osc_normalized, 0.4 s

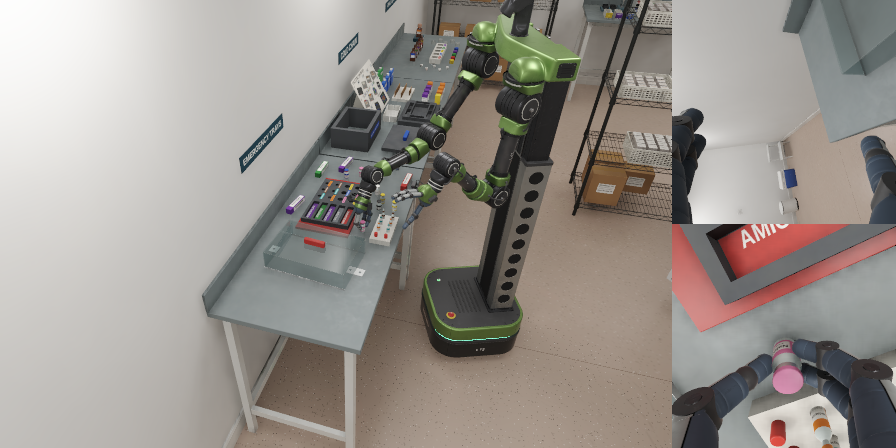R 633 137 40, 0 0 -100, -65 -76 0, 15, tips 0 -16 145, 12 15 146, -12 16 147. L 529 432 317, 86 40 -33, -31 -11 -94, 126, tips 0 75 145, 12 -74 147, -12 -74 147. Base. Camera 853 1838 1364, -5 -79 -61, -100 7 -2

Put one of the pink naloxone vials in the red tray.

[0.075, -0.194, 0.338, 0.000, 0.000, -0.042, 1.00, 0.000, 0.000, 0.000, 0.000, -0.012, -0.004, 0.000, -0.006, -0.006, 0.000, 0.000, 0.000, 0.000, 0.000, 0.000, -1.00, 0.000, 0.000, 0.000, 0.000, 0.000, 0.000, 0.000, 0.000, 0.000, 0.000, 0.000, 0.000]
